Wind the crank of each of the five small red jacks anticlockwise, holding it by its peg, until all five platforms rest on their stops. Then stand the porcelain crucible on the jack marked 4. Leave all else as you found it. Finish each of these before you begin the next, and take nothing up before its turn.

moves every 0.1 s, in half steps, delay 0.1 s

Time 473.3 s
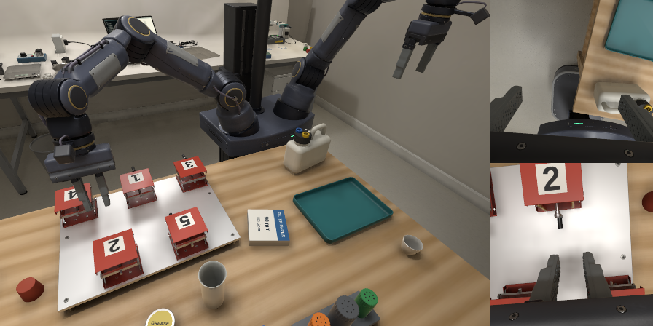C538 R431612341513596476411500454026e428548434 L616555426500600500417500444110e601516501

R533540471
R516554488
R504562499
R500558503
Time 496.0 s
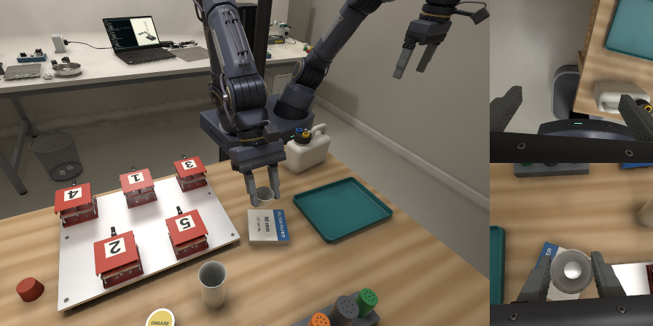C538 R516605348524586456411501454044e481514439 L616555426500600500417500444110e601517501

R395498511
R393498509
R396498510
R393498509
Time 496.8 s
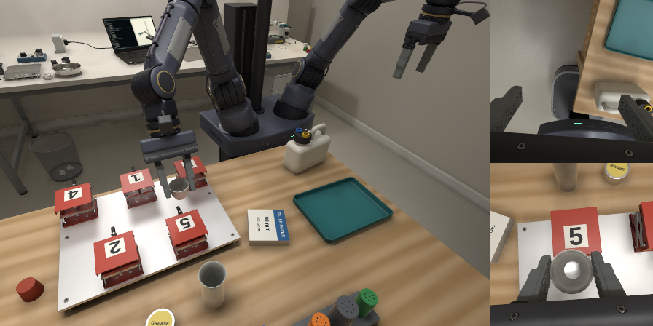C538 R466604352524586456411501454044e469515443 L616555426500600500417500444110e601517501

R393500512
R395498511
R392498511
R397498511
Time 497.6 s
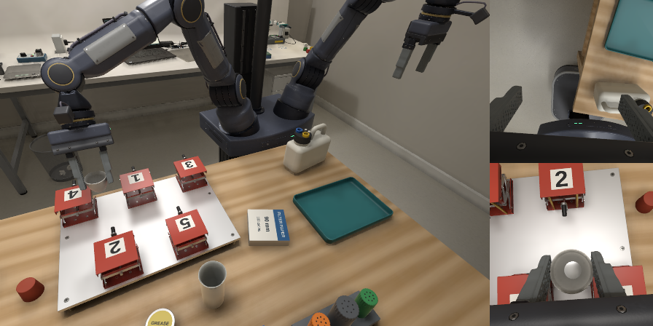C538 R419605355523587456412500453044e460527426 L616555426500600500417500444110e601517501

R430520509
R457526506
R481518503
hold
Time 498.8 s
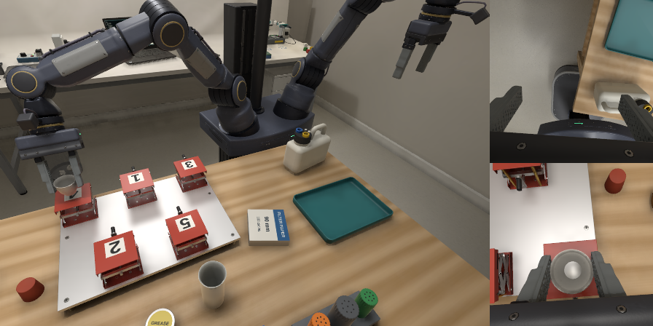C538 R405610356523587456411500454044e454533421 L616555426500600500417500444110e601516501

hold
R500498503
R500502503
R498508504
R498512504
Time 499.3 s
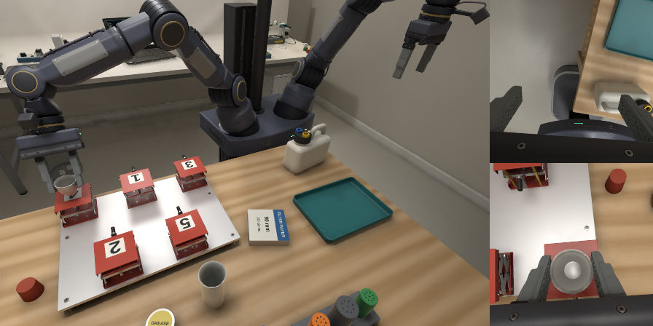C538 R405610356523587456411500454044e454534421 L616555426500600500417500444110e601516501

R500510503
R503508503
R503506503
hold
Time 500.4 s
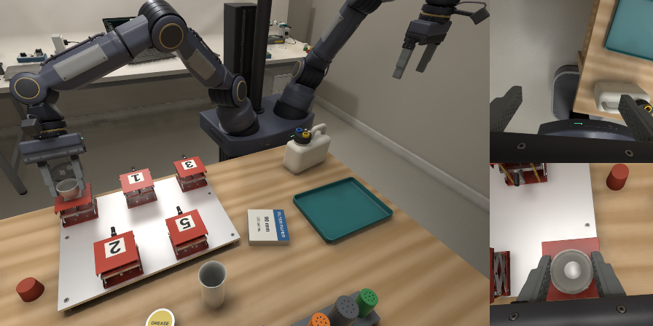C538 R405613356523587456411500454052e454534421 L616555426500600500417500444110e601516501

hold
hold
hold
hold
R498488507
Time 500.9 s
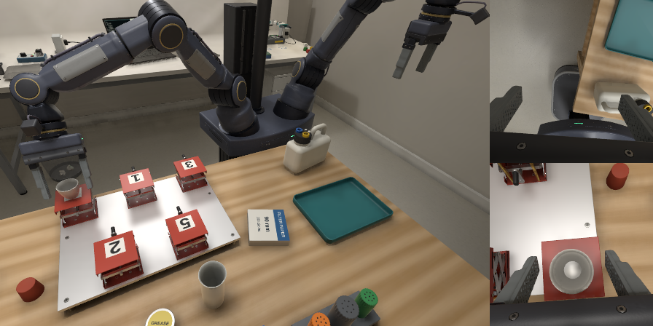C538 R405613356523587456411500454075e454534421 L616555426500600500417500444110e601516501

R495474515
R490456525500500500535
R482440534
R478436544
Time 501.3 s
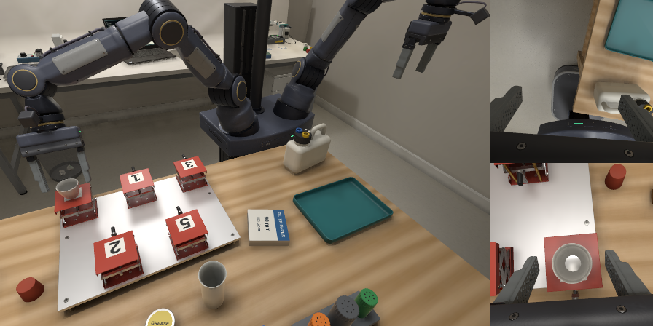C538 R404607360523587456411500454075e454531424 L616555426500600500417500444110e601516501

R474440555
R474452555
R474464552
R482480537
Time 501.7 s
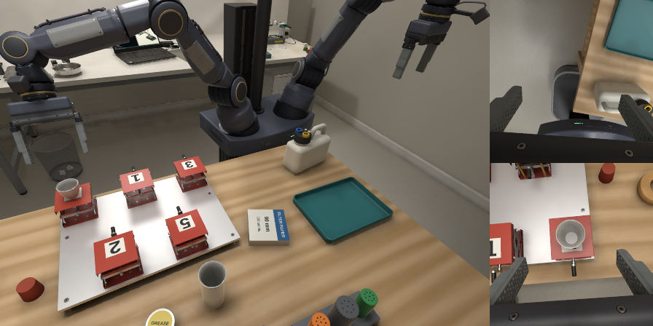C538 R397595371523587456411500454110e453528430 L616555426500600500417500444110e601517501

R492490518
hold
hold
hold
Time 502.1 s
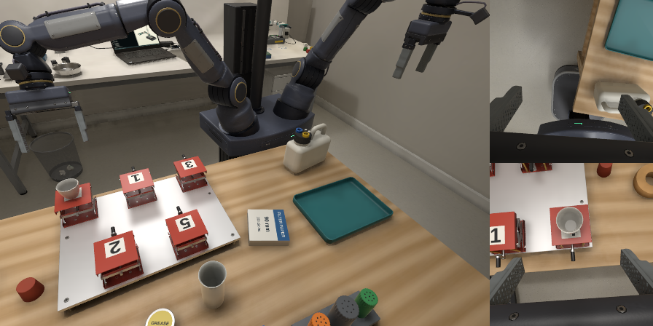C538 R396593374523587456411500454110e453528430 L616555426500600500417500444110e601517501

hold
hold
hold
hold
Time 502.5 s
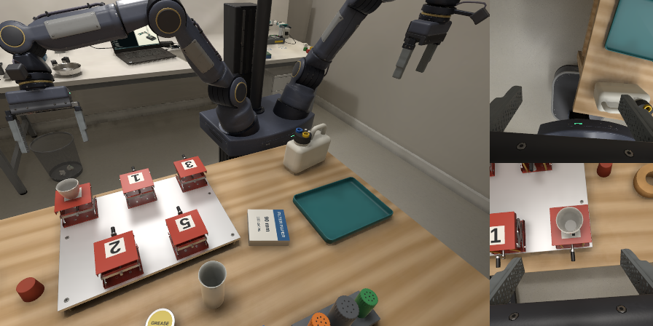C538 R396594374523587456411500454110e453528430 L616555426500600500417500444110e601517501

hold
hold
hold
hold
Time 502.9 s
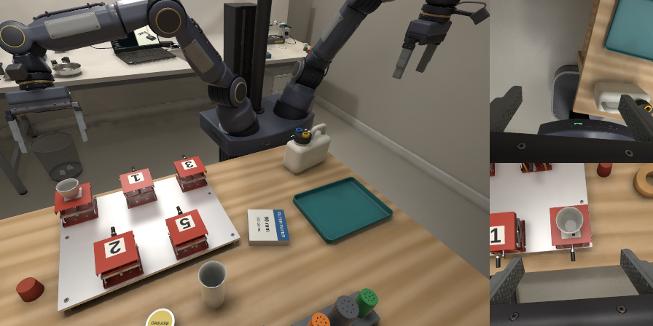C538 R396594374523587456411500454110e453528430 L616555426500600500417500444110e601517501

done
